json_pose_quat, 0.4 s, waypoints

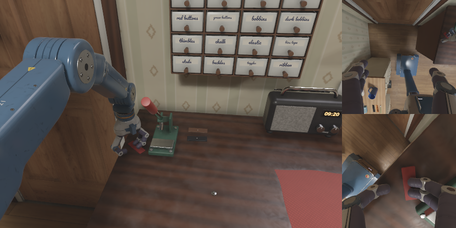R 663 -239 864, 1 0 -100, 73 -68 1, 32, tips 0 -25 130, 12 24 130, -12 24 130. L 549 225 1381, 0 0 -100, 0 -100 0, 126, tips 0 75 145, 12 -74 147, -12 -74 147. Camera 26 -492 1478, 81 13 -57, 14 -99 -2
{"right": {"position": [0.663, -0.239, 0.864], "rotation": [0.002, 0.917, 0.399, 0.003], "gripper": 0.032, "thumb": [0.000, -0.025, 0.130], "index": [0.012, 0.024, 0.130], "middle": [-0.012, 0.024, 0.130]}, "left": {"position": [0.549, 0.225, 1.381], "rotation": [0.000, -1.000, 0.000, 0.002], "gripper": 0.126, "thumb": [0.000, 0.075, 0.145], "index": [0.012, -0.074, 0.147], "middle": [-0.012, -0.074, 0.147]}}

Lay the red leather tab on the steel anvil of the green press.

{"right": {"position": [0.625, -0.240, 0.860], "rotation": [0.000, 0.917, 0.399, -0.002]}, "left": {"position": [0.548, 0.225, 1.381], "rotation": [0.000, -1.000, 0.000, 0.001]}}
